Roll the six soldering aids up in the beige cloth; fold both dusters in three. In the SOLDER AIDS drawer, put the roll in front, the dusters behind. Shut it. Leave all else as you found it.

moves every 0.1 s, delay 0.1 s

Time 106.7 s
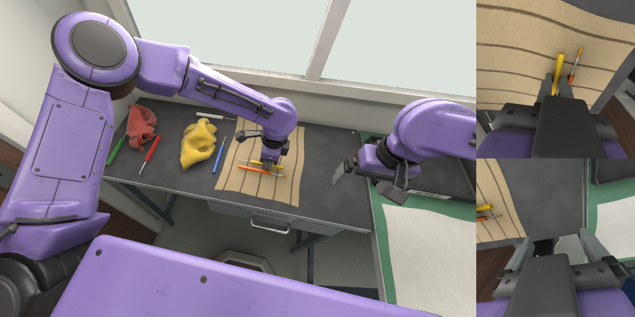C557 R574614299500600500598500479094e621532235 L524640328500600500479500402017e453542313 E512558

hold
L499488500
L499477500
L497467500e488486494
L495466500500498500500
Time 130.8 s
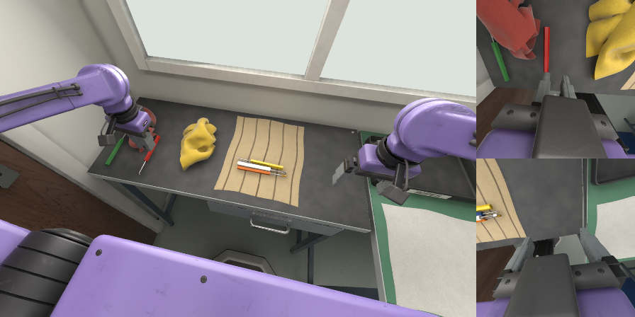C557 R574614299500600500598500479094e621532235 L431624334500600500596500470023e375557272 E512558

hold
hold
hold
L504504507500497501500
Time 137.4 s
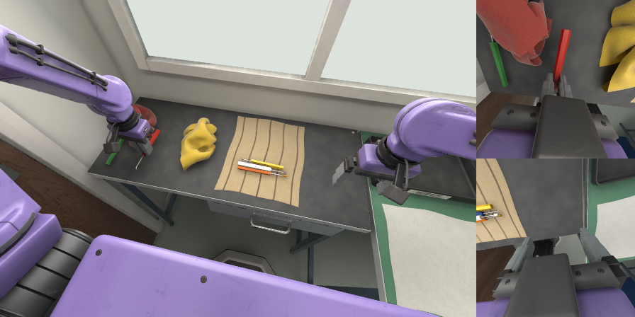C557 R574614299500600500598500479094e621532235 L428629335499600500597501475012e425510279 E512558

L532480497499519500500
L538488497500522500500
L543493496500524500500
L545495495500525499500
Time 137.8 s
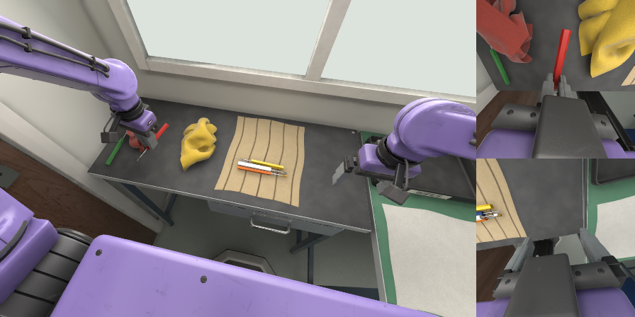C557 R574614299500600500598500479094e621532235 L438622334499600500590501456012e427508276 E512558

L546496495499525499500
L545497495500525499500
L545497496500525500500
L545497496500525500500e506503509
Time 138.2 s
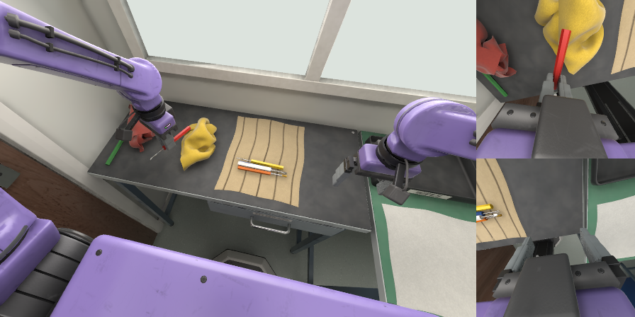C557 R574614299500600500598500479094e621532235 L452621333499600500574500433012e430508277 E512558

L546497495500525500500e506504511
L546498495500525499500e507505512
L547499496500525499500
L549501495499525499500
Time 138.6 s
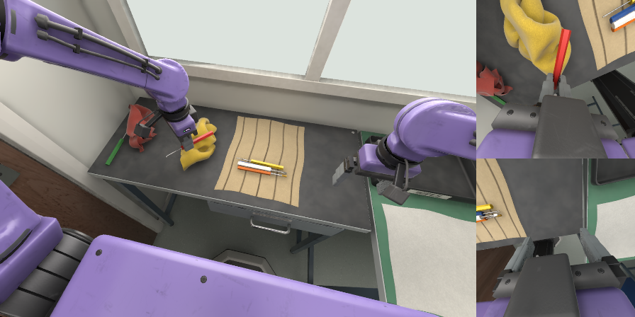C557 R574614299500600500598500479094e621532235 L467620332499600500553501415012e433509280 E512558

L551502495499526499500
L553504495500525499500
L553505495500525499500
L553506495500525499500
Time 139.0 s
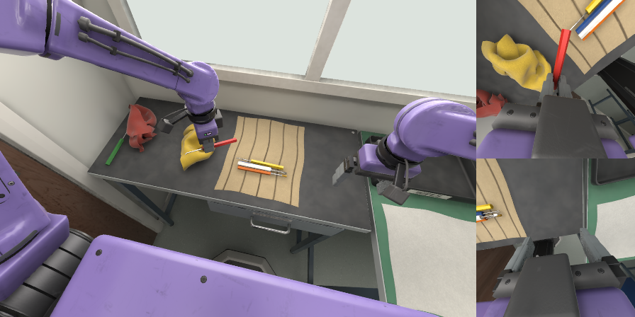C557 R574614299500600500598500479094e621532235 L483621330499600499528500404012e439512286 E512558

L553506496500525499500
L553506496500525499500
L553506496500525499500
L551507495500525499500
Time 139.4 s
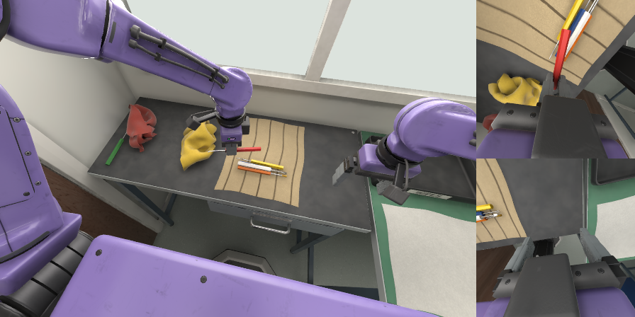C557 R574614299500600500598500479094e621532235 L500623329499600499501499400012e448516292 E512558

L544511496500521499500
L534516497500516500500
L521520498500510500500
L511523499
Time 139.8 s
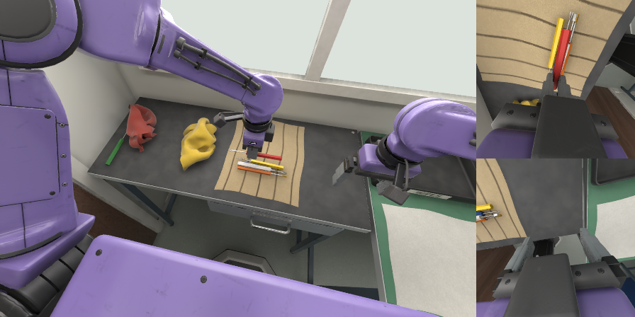C557 R574614299500600500598500479094e621532235 L513626328499600499478499402012e456521296 E512558

L504524500
L500523500
L499517500
hold
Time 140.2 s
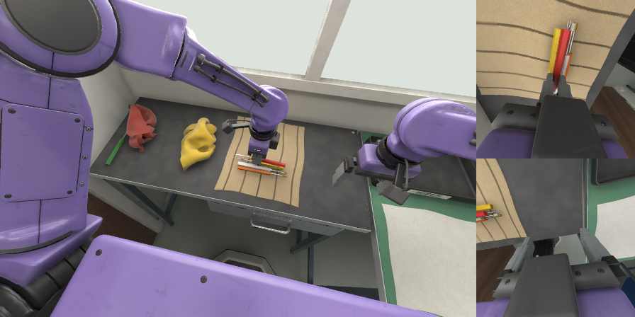C557 R574614299500600500598500479094e621532235 L515634328499600499475499403012e459524299 E512558

hold
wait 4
L499500500
hold
hold
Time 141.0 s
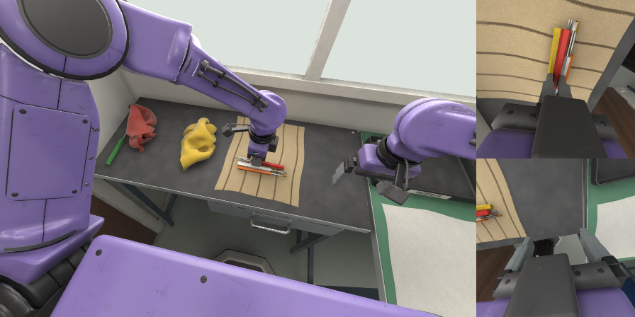C557 R574614299500600500598500479094e621532235 L515635328499600499475499403012e460525299 E512558

hold
L500500500
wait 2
L500500500500500500510
L500500500500500500506
hold
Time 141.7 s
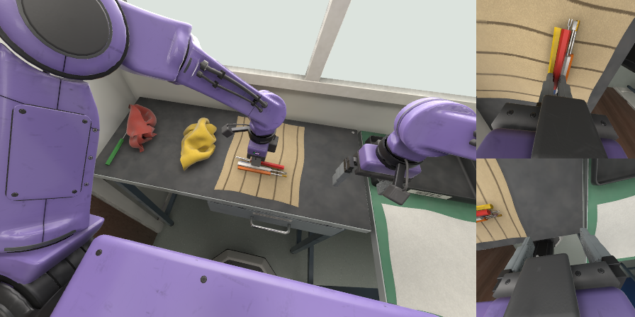C557 R574614299500600500598500479094e621532235 L515635328499600499475499403019e460525299 E512558

hold
hold
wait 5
L499486500
L496473501
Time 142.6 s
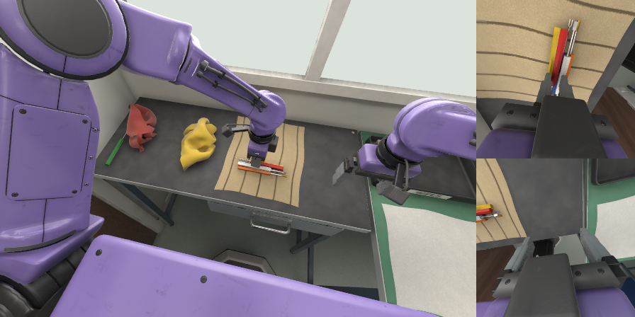C557 R574614299500600500598500479094e621532235 L515635328499600499475499403018e459524299 E512558

L490463502500497500500
L481464502500494500500
L468473503500487500500
L457483504500482500503
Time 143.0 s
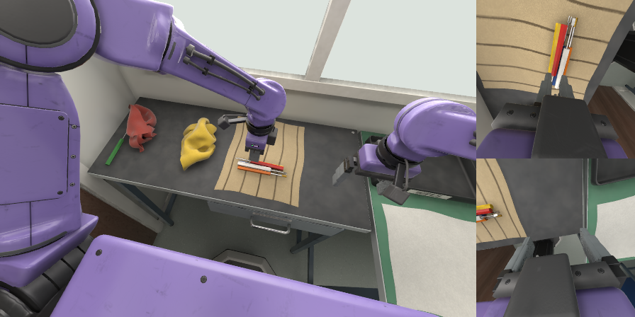C557 R574614299500600500598500479094e621532235 L511625329500600500479500402018e452519294 E512558

L449490505500478500500
L445493505500477500500e465486485
L443494505500476500500
L443495505500476500500
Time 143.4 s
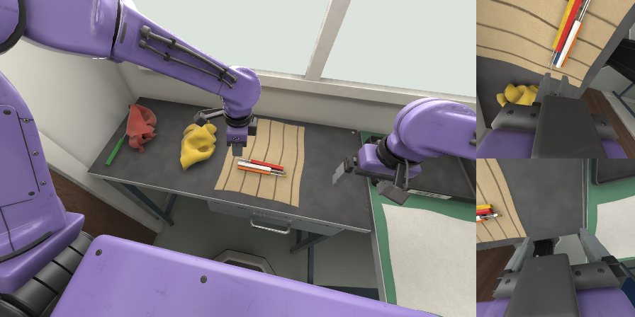C557 R574614299500600500598500479094e621532235 L496621330500600500501500400021e442514289 E512558

L443495505500476500500
L443496505500476500503
L443496505500476500500
L443496505500475501500
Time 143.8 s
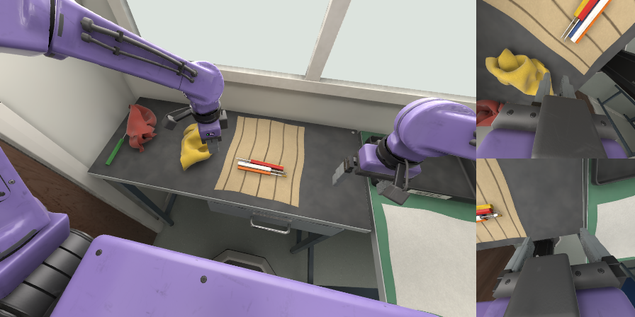C557 R574614299500600500598500479094e621532235 L478620331501600500527500404024e432511283 E512558

L443497505500475501500
L442498505500475501500
L442500505501476502500
L442501506501476502500
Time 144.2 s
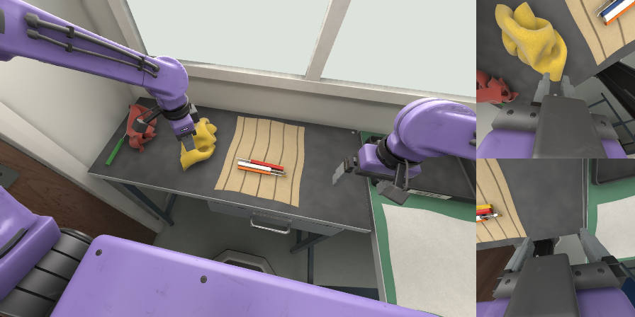C557 R574614299500600500598500479094e621532235 L458619333501600500555500417024e425509277 E512558

L442502507502476503500
L441503507502476503500e490499491
L441504507502476503500e491500494
L441505507502476503500e492501496
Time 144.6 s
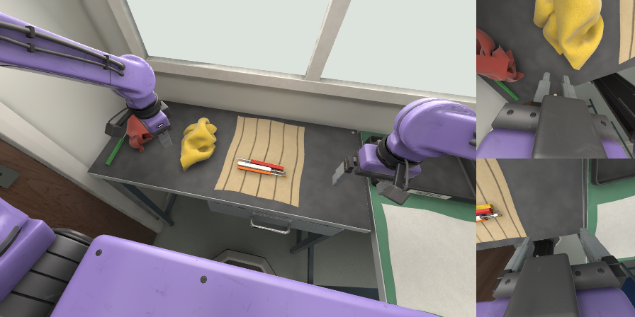C557 R574614299500600500598500479094e621532235 L439620335498600502575503434024e422509274 E512558

L441505506502476504500e494502499
L441505506502476504500e495502501
L441504507502476504500e495503503
L441505507502476503500
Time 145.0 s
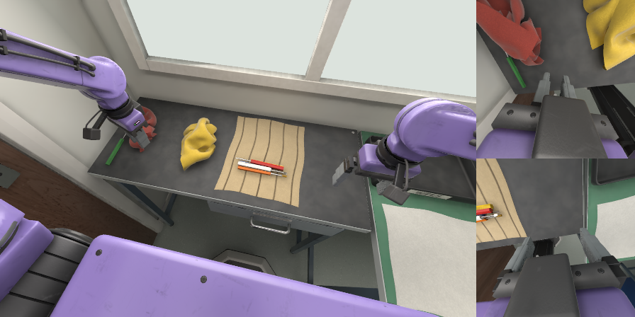C557 R574614299500600500598500479094e621532235 L423621336495600503588506453024e419509273 E512558

L442506507502476503500
L445507506501477503500
L455512505501482503500
L467517504501487502500
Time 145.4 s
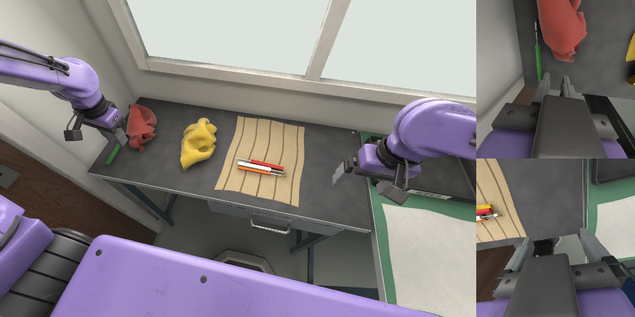C557 R574614299500600500598500479094e621532235 L404624338491600502597509479024e417511276 E512558

L480523502
L489525501
L495519501
hold
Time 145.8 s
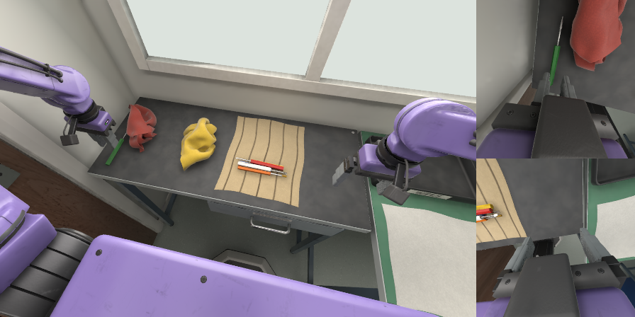C557 R574614299500600500598500479094e621532235 L398630339490600502598510485024e415515281 E512558

hold
hold
hold
L499509500
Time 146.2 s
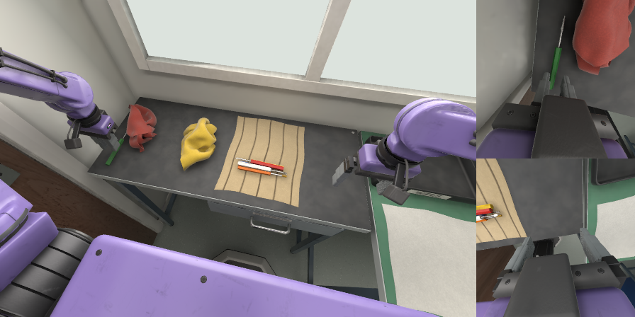C557 R574614299500600500598500479094e621532235 L398632339490599502598510485024e415515282 E512558

L498518501
L497526501
L497526501
L498519500
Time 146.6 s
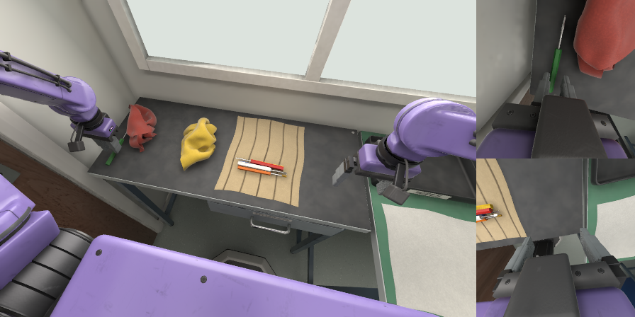C557 R574614299500600500598500479094e621532235 L398637339490599502598510485024e414518286 E512558

L499510500
hold
hold
hold
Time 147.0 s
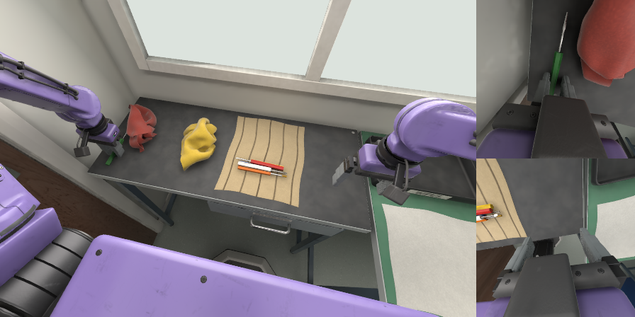C557 R574614299500600500598500479094e621532235 L397641339490599502598510485024e414520288 E512558

L500500500500500500484
hold
hold
hold
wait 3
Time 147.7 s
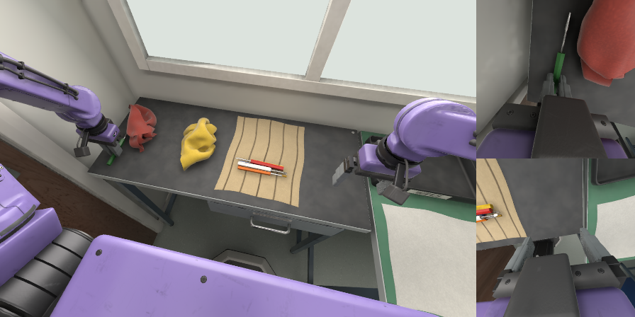C557 R574614299500600500598500479094e621532235 L397641339490599502598510485011e414520288 E512558

L500500500500500501497
L500500500500500501497
L500500500500500500497
L500500500500500500497
L500500500500500500497
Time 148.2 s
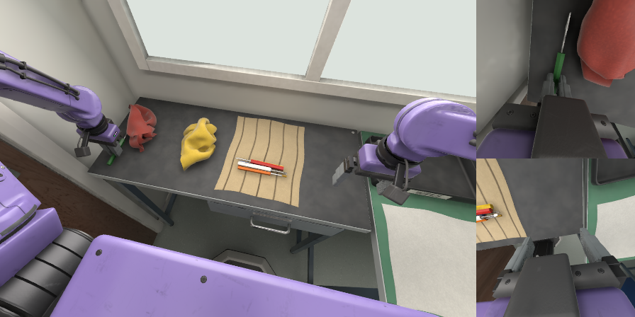C557 R574614299500600500598500479094e621532235 L397641339490599502598511485011e414520288 E512558

L499500500500500500497
L500500500500500500497
L500500500500500500497
L500500500500500500497
L500500500500500500497
L500500499500500500497
L500498499500500500497
L500486498500500500497
L501472497500500500497
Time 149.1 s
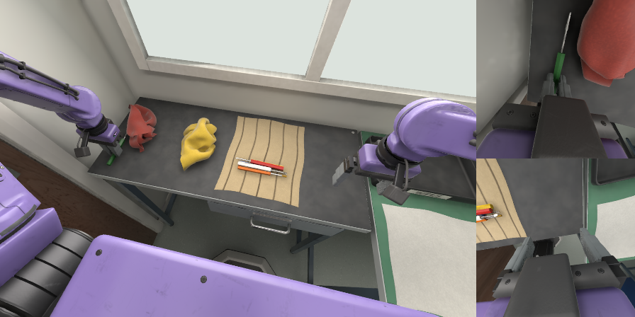C557 R574614299500600500598500479094e621532235 L397639339490599502598511485011e415519287 E512558

L502459496500500500497
L503455495500500500497
L507455495499500500497
L513458495499502500497
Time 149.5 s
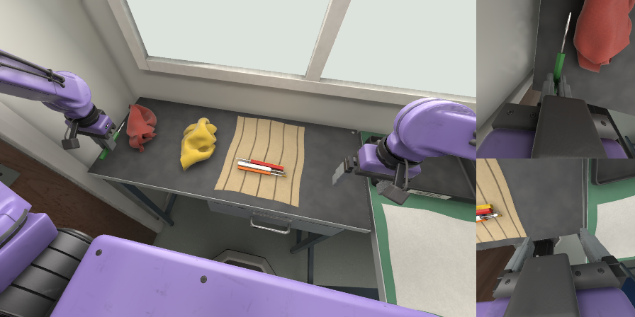C557 R574614299500600500598500479094e621532235 L398627338490599503598511485011e417513279 E512558

L526467495499508499497e517484478
L539476495498515498497
L551485495498521497497
L558492495497523497497e517493492
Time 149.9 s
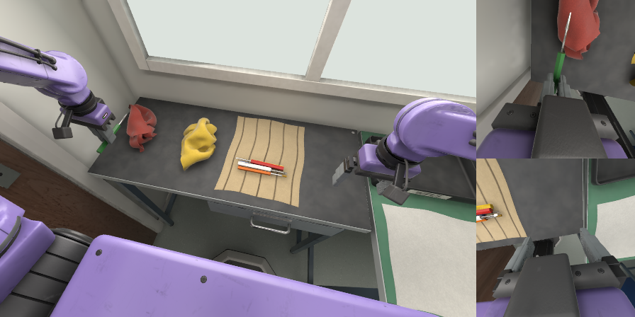C557 R574614299500600500598500479094e621532235 L408618336491600503596509473011e422508272 E512558

L561496495498524497497e519494495
L562498495498524497497e520495498
L563498495498524497497
L564497495498524497497
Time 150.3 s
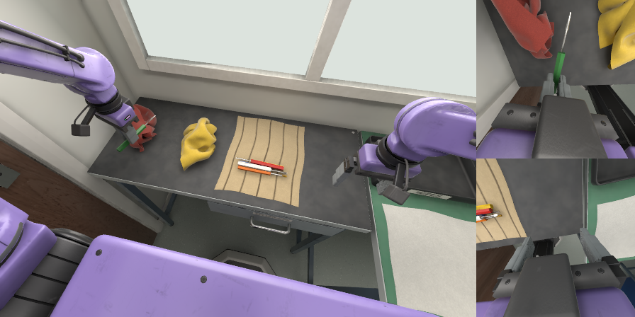C557 R574614299500600500598500479094e621532235 L428616335495600502586506449011e428506271 E512558

L563498495498524497497
L563498495498524497497
L563500494497524496497e502503510
L563500494498525497497e502504513
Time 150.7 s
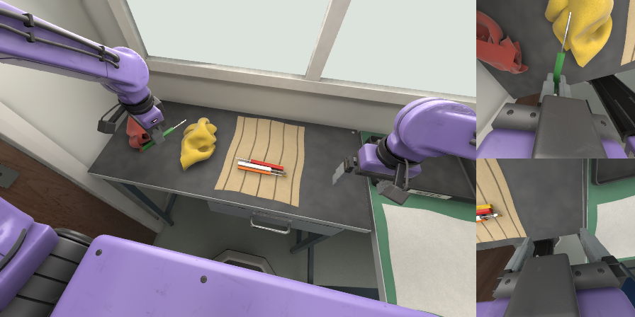C557 R574614299500600500598500479094e621532235 L450616333498600501567502426011e431506272 E512558

L562502494498525497497
L560503494499525498497
L559505494500525498497
L558506493500525499497
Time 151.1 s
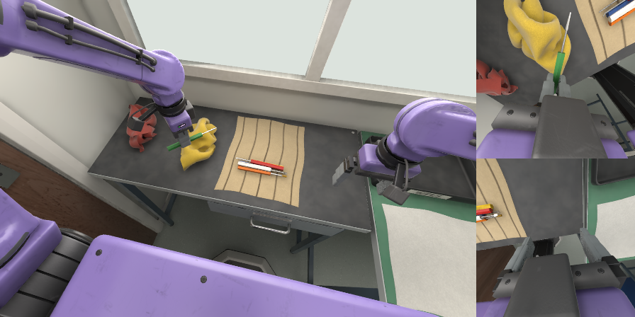C557 R574614299500600500598500479094e621532235 L469617332499600500544500410011e434507277 E512558

L558507493500525499497
L557507493500525499497
L557507493500525499497
L557507493500525499497
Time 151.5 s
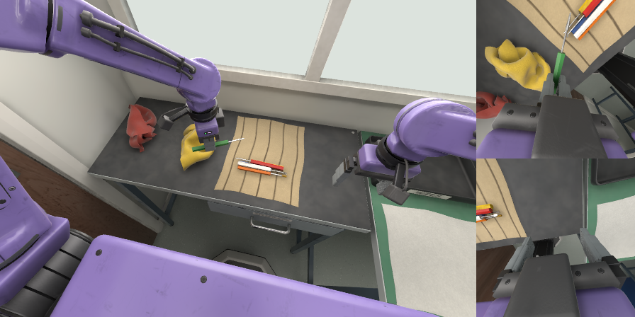C557 R574614299500600500598500479094e621532235 L484619330499600500522500402011e442510282 E512558

L557507493500525499497
L557508493500525499497
L557509493500525499497
L554510494500524499497
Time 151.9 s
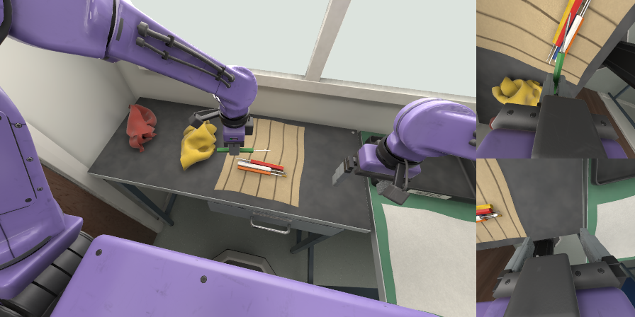C557 R574614299500600500598500479094e621532235 L502621328499600500495500400011e451513288 E512558

L544514495500520499497
L531518496500514499497
L518522498500508499497
L509524499500503499497
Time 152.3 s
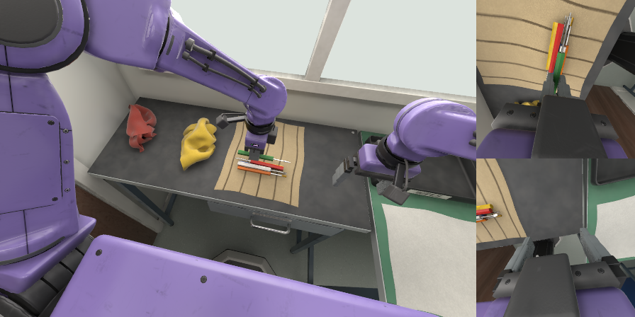C557 R574614299500600500598500479094e621532235 L514626326500600500476499403011e458518292 E512558

L503524500500501499497
L501523500500500499497
L500517500500500500497
L500509500500500500497
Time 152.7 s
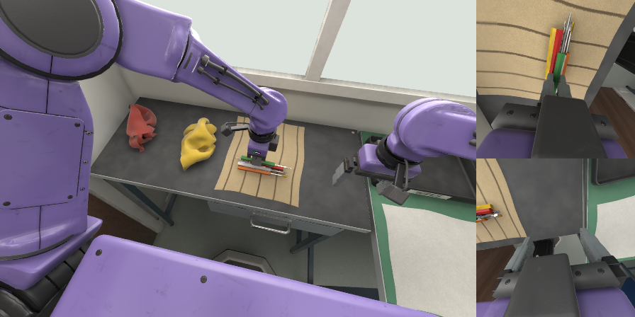C557 R574614299500600500598500479094e621532235 L515634326500600499475499403011e461522295 E512558

L500503500500500500497
L500501500500500500497
L500500500500500500497
L500500500500500500497
L500500500500500500507
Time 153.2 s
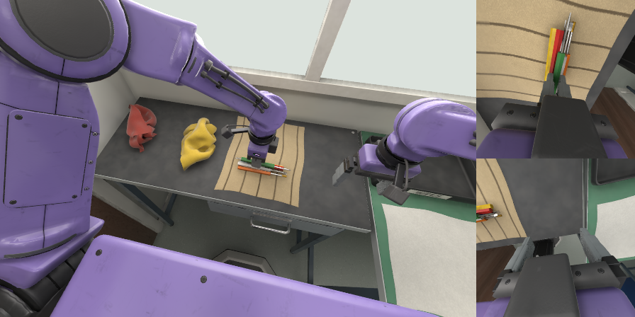C557 R574614299500600500598500479094e621532235 L515635326500600499475499403011e462522296 E512558

hold
hold
hold
hold
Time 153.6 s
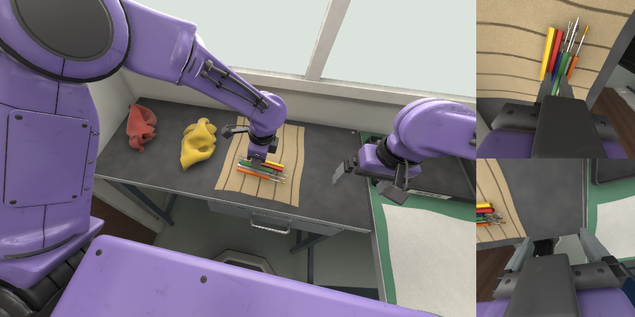C557 R574614299500600500598500479094e621532235 L515635326500600499475499403018e462522296 E512558

hold
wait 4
R494503501500493500500 L499488499
R487506503500485500497 L498478499
R481509504500479500500 L495473498
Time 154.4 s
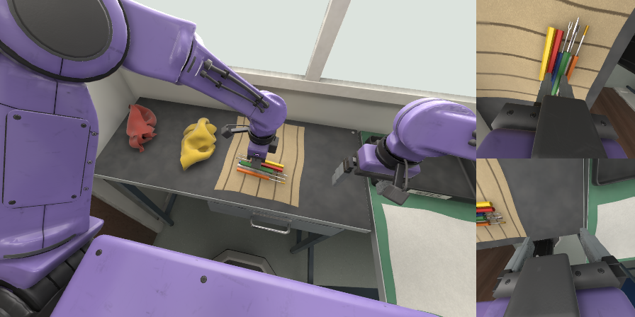C557 R572615299500600500599500485091e621532237 L515632326500600499475499403018e461521295 E512558

R478509504500476500495 L492478496500500500503
R478509503500476500500e496503520 L491486494
R479508503500475500494e497504519 L490492494500499500505
R480507502500475500500 L490497493
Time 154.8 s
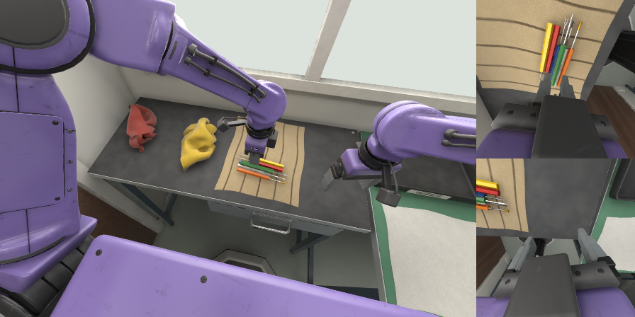C557 R566618300500600500599500511080e619532243 L512626325500600500475500403023e457517292 E512558

R479507503500475500495 L489499493
R478507502500476501500 L487501491500499500500
R478507503500476501494 L487501491500499500505
R478507502501476501500 L487501491
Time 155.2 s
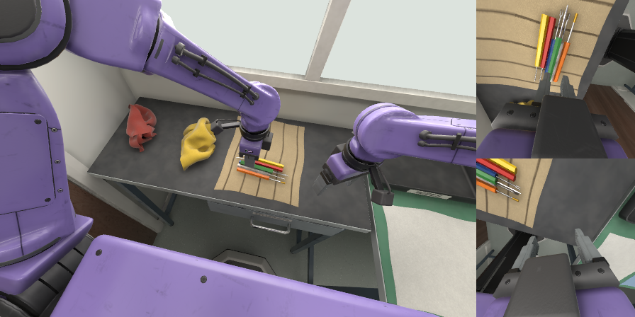C557 R558620301500600500591500541069e617532250 L508626322500600500477500403028e455515290 E512558

R479507502501475500495e494505520 L487502491
R479507502500475500500e494506520 L487502491
R479507503500475500494 L487502491500499500504
R479507503500476500500 L487501491
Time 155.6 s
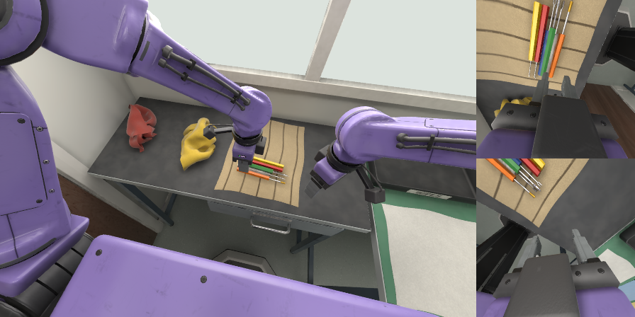C557 R552622302500600500579500561058e614534256 L505627319500600500477500403032e452514288 E512558

R479507503500476501495 L487501491500499500503
R478507502500476501500 L487501491
R478507502500475501494 L487502491
R478507502500475500500e490508520 L487502492500499500500
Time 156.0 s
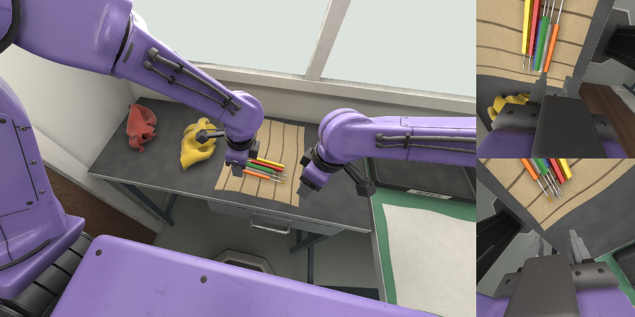C557 R545624303500600500560500580047e611535262 L501627317500600500478500402035e450512286 E512558

R479507503500475500495 L487502492500499500504
R480508503501476500500 L488503492
R482510502501476500500 L490505492
R484514502501480500500 L491509494
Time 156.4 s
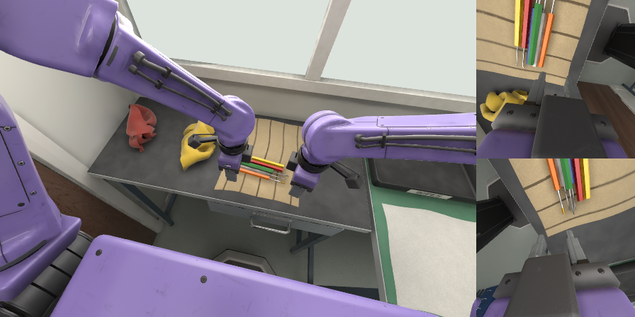C557 R539627303500600500536500593042e607538269 L497628314500600500479500402039e448511284 E512558

R486518501500485501500 L491515495
R490523501500490501500e494515516 L493521497
R494526501500494500497e496516515 L495525498
R497520500500497500497e496512511 L498520499
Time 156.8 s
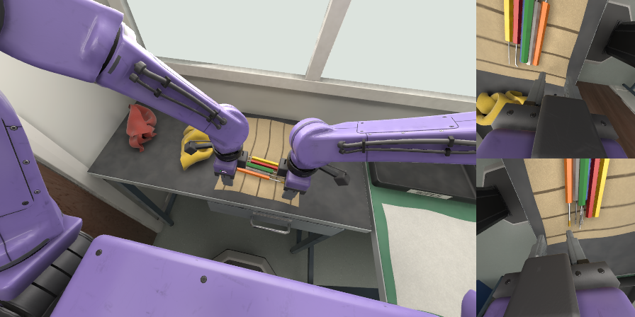C557 R535633304500600500522500598040e605542274 L495634313500600500479500402039e450512286 E512558

R499512500
hold
L499500500501500500500
hold
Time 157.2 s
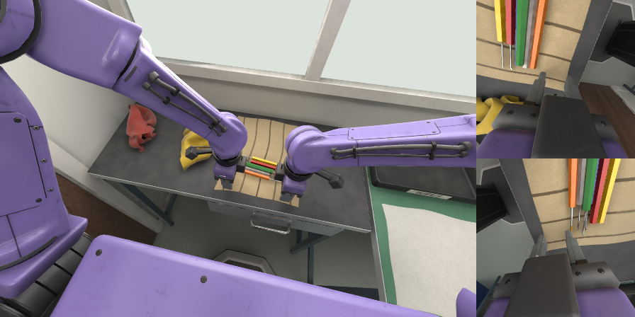C557 R535637304500600500521500598039e604543275 L494637313500600500479500402039e452513288 E512558

L500500500
hold
hold
hold
R499504498500500500490 L499504497499500500490
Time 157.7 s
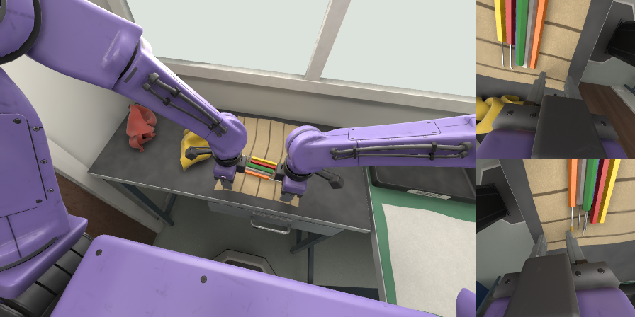C557 R535637304500600500521500598039e604543275 L494637313500600501479501402039e452513287 E512558

R499509496500500500487 L499508494499499500487
R499511495 L498511493
R499511496 L499511495
R500509497 L499509497
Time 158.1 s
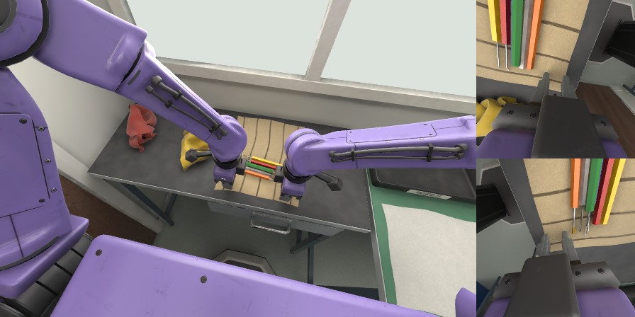C557 R535639303500600500521500598026e604544276 L494639311500600500479500402026e454514288 E512558

R500508499 L500508498
hold
hold
hold
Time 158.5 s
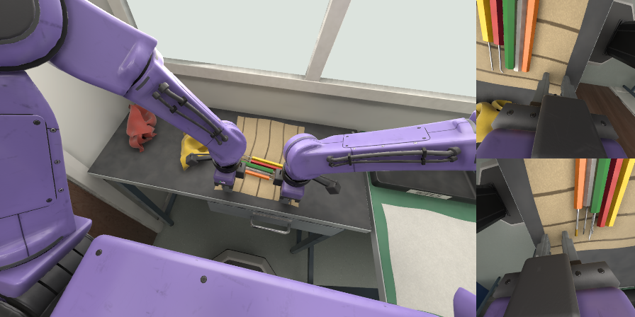C557 R535641302500600500521500598026e603545277 L494641311500600500480500402026e455515289 E512558

hold
hold
R500501500500500500494 L500501500500500500494
hold
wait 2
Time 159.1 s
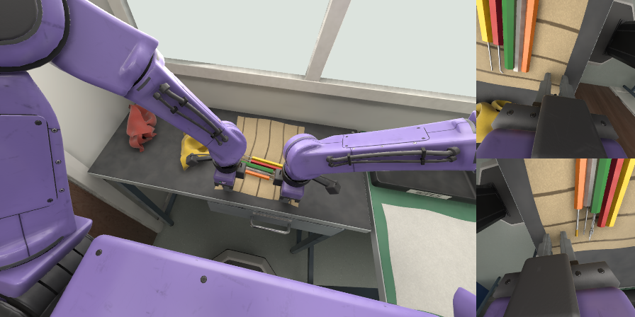C557 R535641302500600500521500598020e603545277 L494641311500600500480500402020e455515289 E512558

R500501500500500500496 L500501501500500500496
hold
R500501501500500500496 L500501501500500500495
hold
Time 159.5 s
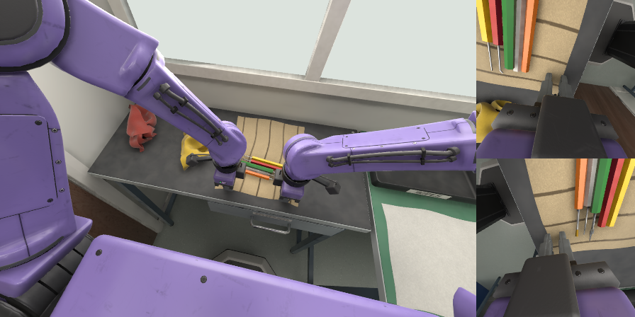C557 R535641302500600500521500598012e603545277 L494641311500600500480500402012e455515289 E512558

R500501501500500500496 L500501501500500500497
hold
R500501501501500500497 L500501501500500500497
hold
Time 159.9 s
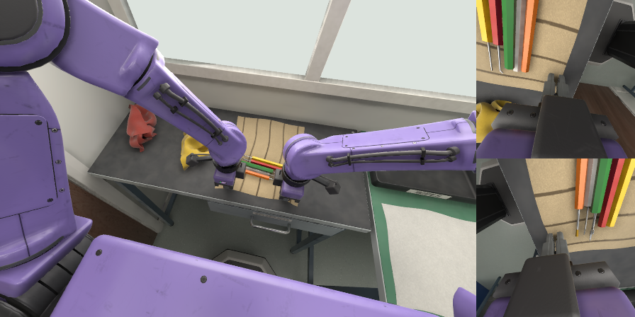C557 R535641302500600500521500598000e603545277 L494641311500600500480500402001e455515289 E512558

R500501501500500500507 L500501501500500500506
R500501501500500500500
hold
hold
